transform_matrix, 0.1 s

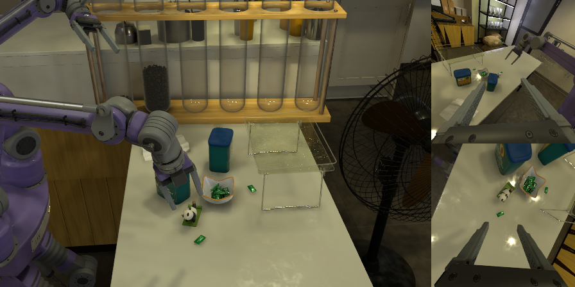R 508 -286 1072, 20 23 -95, 90 33 27, 64. L 283 144 1306, 52 -74 -43, -66 -66 35, 80. Camera 522 -1129 1779, 6 84 -55, 100 -8 -1
right matrix: -0.373 0.905 0.205 0.508 0.917 0.327 0.227 -0.286 0.138 0.273 -0.952 1.072; gripper: 0.064
left matrix: 0.546 -0.660 0.516 0.283 -0.103 -0.664 -0.741 0.144 0.832 0.351 -0.430 1.306; gripper: 0.080

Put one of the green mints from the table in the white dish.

right matrix: -0.461 0.866 0.196 0.522 0.887 0.443 0.128 -0.279 0.024 0.232 -0.972 1.051; gripper: 0.061
left matrix: 0.546 -0.660 0.516 0.283 -0.102 -0.664 -0.741 0.144 0.832 0.352 -0.430 1.306
